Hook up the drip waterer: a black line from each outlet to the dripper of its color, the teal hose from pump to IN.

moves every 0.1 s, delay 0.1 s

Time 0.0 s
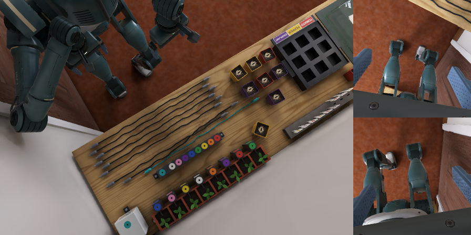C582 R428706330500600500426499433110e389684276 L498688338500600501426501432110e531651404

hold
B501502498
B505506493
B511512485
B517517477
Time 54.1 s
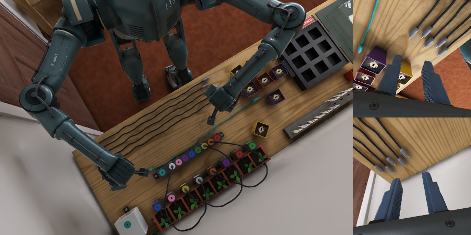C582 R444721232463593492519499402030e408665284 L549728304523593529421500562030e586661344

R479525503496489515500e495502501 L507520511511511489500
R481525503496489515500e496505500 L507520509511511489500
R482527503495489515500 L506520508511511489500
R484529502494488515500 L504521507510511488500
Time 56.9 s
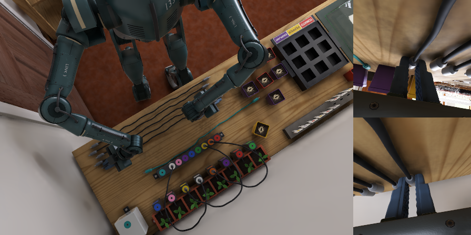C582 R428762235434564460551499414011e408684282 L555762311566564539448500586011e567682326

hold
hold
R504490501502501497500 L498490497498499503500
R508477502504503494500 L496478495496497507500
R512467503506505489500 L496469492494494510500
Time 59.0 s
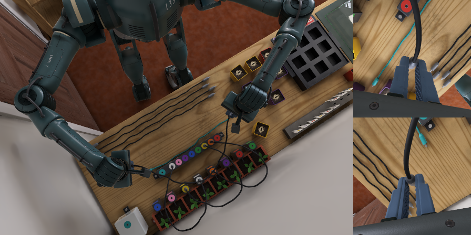C582 R464715237513599501509500400011e401669285 L555717283495600493417499556011e594662354

R526483502500508482500 L503481479486492508500
R527485503500507482500 L502483479485493508500
R528486503500507483500 L502484479485493508500
R530488504499508483500 L502485479485492507500
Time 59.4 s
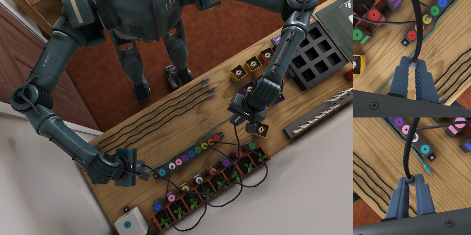C582 R476707238538593498497500400011e399671286 L556709274485595471411500546011e597663358

R533490504498510484500e494504502 L501486477485492507500
R539494505498513487500e503499499 L500488473486491506500
R545499506498515490500 L500490468488488505500e496498494
R545512507498516493500 L498496464491486503500e489496483
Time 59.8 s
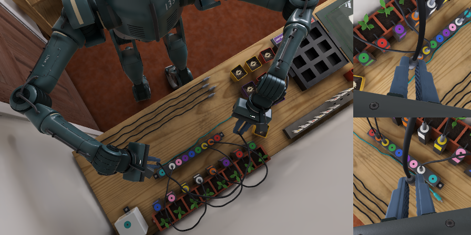C582 R490703240557582489482500402011e398672286 L557703264481584450406500535011e599665360

R540527506498516495500 L497504461493484502500e484497476
R532540504499514497500 L496520462495483501500
R524547502500512499500 L498533467497484500500
R517552501500511499500 L499544475498485500500
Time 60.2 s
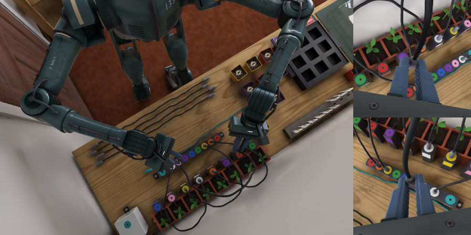C582 R507713242559577474460500408011e405673283 L556705248491578438401499513011e593664351

R511553500499510500500 L500549482499486500500
R507549500500508500500 L500547489500489500500e488516483
R505542500500506500500 L500541493501492500500e490512488
R502531499500504500500 L501531496
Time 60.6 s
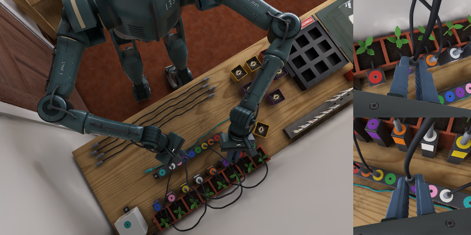C582 R513735243555577466448500415011e412682281 L556724240504576436400499493011e587671342

R501523499 L501522498500498500500
R501511500 L501511499
hold
hold
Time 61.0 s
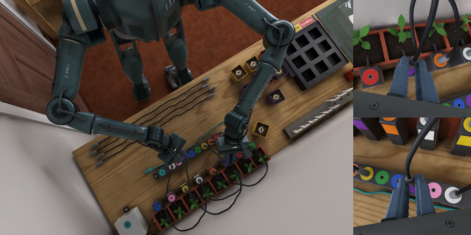C582 R514745242554577465445500417011e414687281 L556734238507576436401499489011e585675340

hold
hold
hold
hold
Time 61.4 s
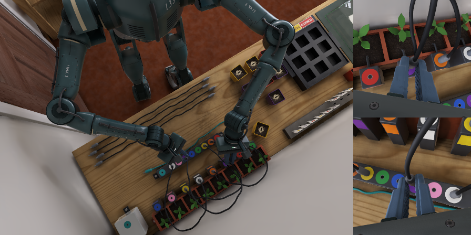C582 R514745243553577465445500417011e414687281 L556734238507576436401499489011e585675340

hold
hold
hold
R499506500 L500506500
R499511500 L500512500
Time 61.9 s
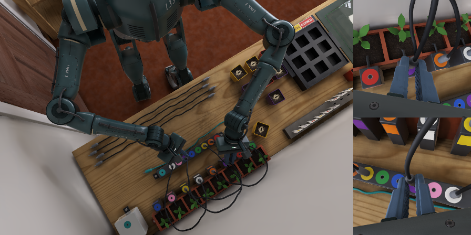C582 R514745243554577465445500417011e414687281 L556734238507576436401499489011e585675340

R500512500e502503500 L500514500
R501510500 L500511500
R500508500 L500509500
R499509500 L499509500
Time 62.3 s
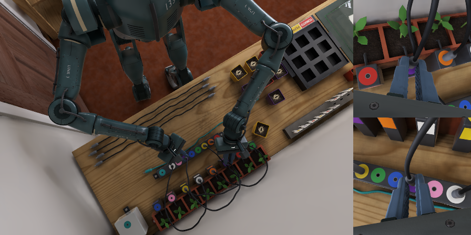C582 R514750243553577465445500417011e415688281 L556739238507577436401499489011e585678339

R500509500 L499509500501500500500
R500510500500500501500 L500510501
R500513500501500502500 L500514501503500500500
R499517500502500503500 L500518501504500501500
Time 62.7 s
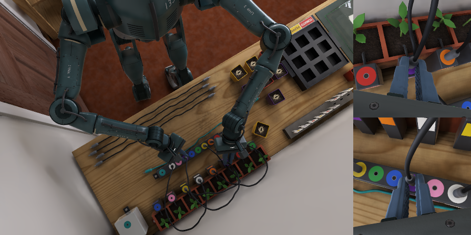C582 R514751243554576464445499417011e415690281 L556741238507576435401500489011e585679339

R499520500503500503500 L500521501505500501500
R499522500503500504500 L500523502
R498525500504500504500 L500526502506500501500
R498527501 L500528503
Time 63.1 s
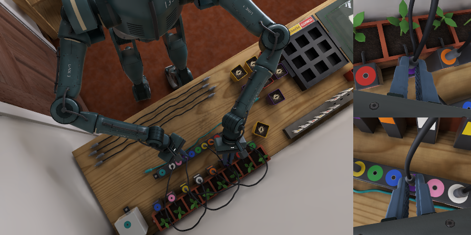C582 R514752243553577464445499417011e416691281 L556742238507576435401500488011e584680338

R497527501 L499528503
R497527501 L499528504
R496527502 L499528505
hold
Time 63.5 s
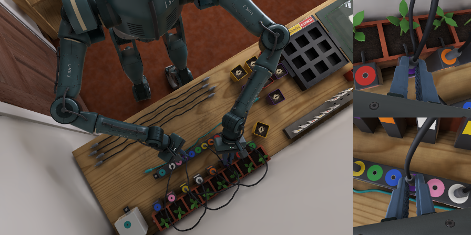C582 R514752243554576464445499416011e415691281 L556742238507576435401500488011e584681338

R495526503 L499527506
L499526507
R494525503
hold
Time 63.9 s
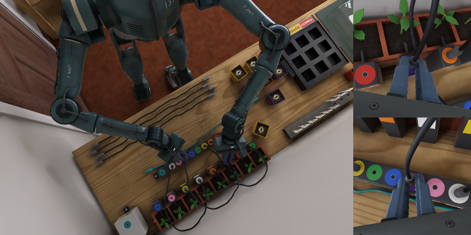C582 R514753243554576464445499416011e415692282 L556743239507576435401500489011e585681338

hold
hold
hold
hold
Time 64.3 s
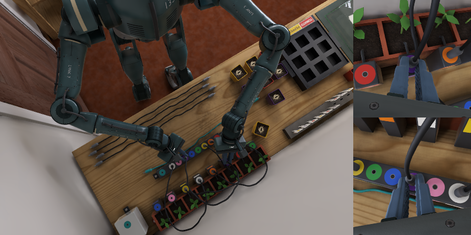C582 R514753243555576464445500416011e415692282 L556743239507576435401499488011e585681339

hold
hold
hold
hold
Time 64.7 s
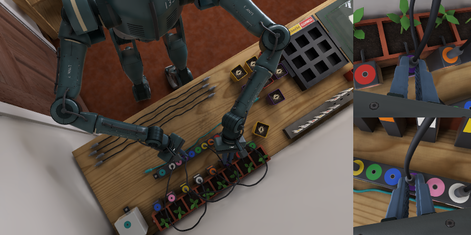C582 R514753243554576464445500416011e415692282 L556743239507576435401499488011e585681339

hold
R497516501503501504500 L499517503505500500500
R499509500502501503500 L500511501503500500500
R499504500502500502500 L500505500502500500500e498497498
R500500499501500501511e502494499 L500501499501500500511
R500499499 L500500499
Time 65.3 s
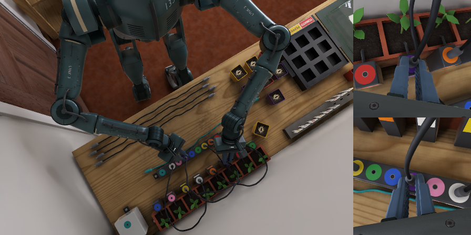C582 R514753243554576464445500417011e415692282 L556743239507576436401500488011e585680339

R501498500500500500500
hold
hold
hold
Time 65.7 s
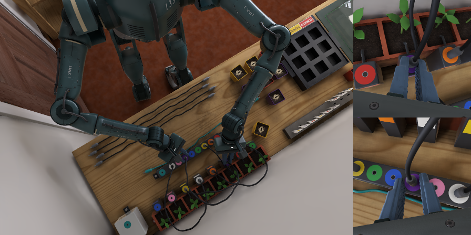C582 R514753243554577464445500417022e415690281 L556743238507577436401500488015e584679338

R498499500 L500499502
R493489504 L499490508
R486477509 L498477516
R478465513 L497465526
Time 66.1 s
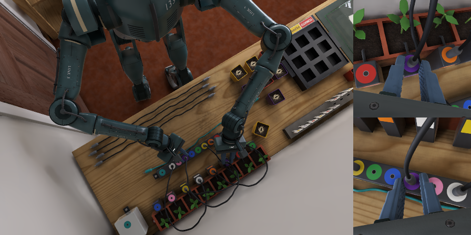C582 R513751243553577464445500417022e414689282 L556741240507577436401500488022e585678339

R471459514 L497459532501501500500e519475525
R467458514502497503500 L496459534504504501500e516472525
R466461513504495507500 L496462534508506501500e512476522
R469467509506492511500 L497469530512508500500
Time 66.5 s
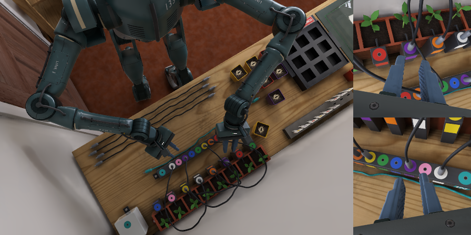C582 R501735249553578466446500416022e400681284 L555725252506578437400500491022e592669349

R472476506508489513500 L497477524515511500500
R473480504508488514500 L498481522517512500500
R472482503507488515508 L497483523517512499508
R471485501507488515500 L496485525516512498500
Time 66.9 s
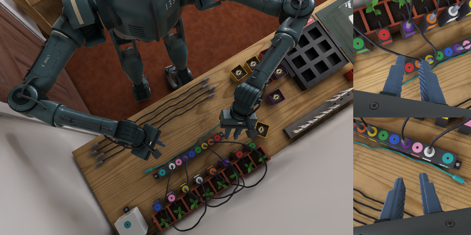C582 R488723252542588480458500409022e395673287 L554714263498589454400500505022e594662353

R470488498506489515500e503487501 L497488525516512497500
R468493495505489516500e505488500 L497491527516512497500
R468497494504489516500e506492499 L497496528515511496500
R468500493503488516500e506494499 L497501529515511495500
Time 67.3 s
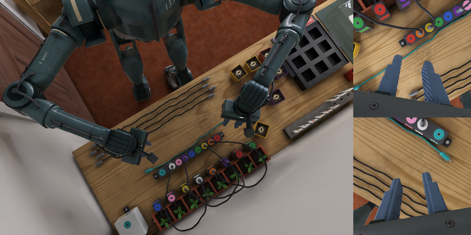C582 R476717251524597493474500403030e395668288 L552708274495597477402500522030e592658353

R468501492503488516500 L496505528516511495500
R468504492502489516500 L496509527515511495500
R468505492501489517500 L497513527515512494500e494498493
R468507492500489517500 L497516525515512493500
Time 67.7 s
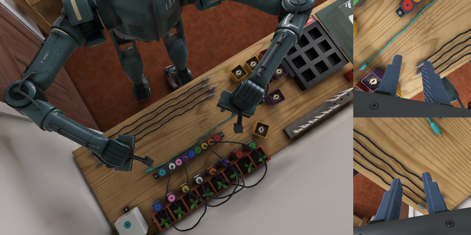C582 R462718248501600500492500400030e398666287 L550709286500600500407500538030e591657351

R469508492500489516500 L497517523514511492500
R469511492499489516500 L497520522513511492500
R470513492498488516500 L498522521513512491500
R471514493498489516500e500499500 L498523519513511491500
